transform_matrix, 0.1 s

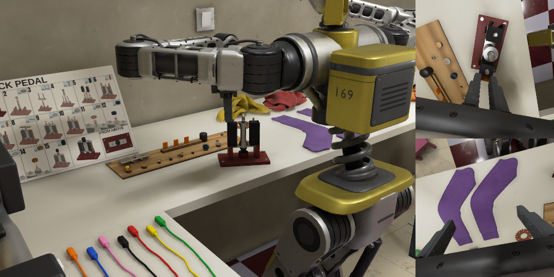R 299 -291 1052, 0 0 -100, 0 100 0, 110. L 329 93 963, -1 -3 -100, -85 53 -1, 15. Base. Camera -619 805 1347, 78 -52 -36, -57 -82 -3
right matrix: -1.000 0.000 0.000 0.299 0.000 1.000 0.000 -0.291 0.000 0.000 -1.000 1.052; gripper: 0.110
left matrix: -0.529 -0.849 -0.012 0.329 -0.848 0.529 -0.034 0.093 0.035 -0.008 -0.999 0.963; gripper: 0.015
base: 0.000 0.000 0.000

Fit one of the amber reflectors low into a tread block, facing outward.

left gripper: 0.030
